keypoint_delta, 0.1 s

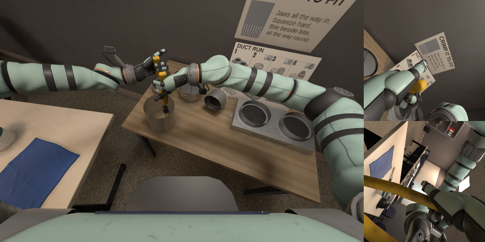R -89 310 341, -79 27 54, -60 -18 -78, 0, tips 55 80 66, 19 38 56, 4 42 53. L -37 273 361, 91 -29 -31, -40 -41 -82, 0, tips 55 -80 67, 18 -32 52, 4 -39 51. Base. Head 0 54. Camera 679, 0 86 51, 100 0 0

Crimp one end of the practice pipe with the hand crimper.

R493502507491499488493499487t499500501i500501495m500501496 L485502500495497494497497494t499499500i501497496m501498494 B500500500
